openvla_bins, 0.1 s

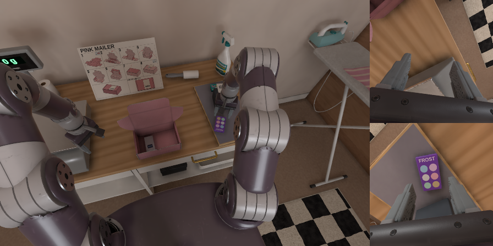R 187 -45 895, -1 55 83, -97 -19 11, 58. L -369 80 726, 0 53 85, -46 75 -47, 68. Base. Camera 1678, 0 -54 -84

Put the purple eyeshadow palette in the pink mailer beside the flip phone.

129 128 128 128 128 128 156 128 128 128 128 128 128 185 128 128 128
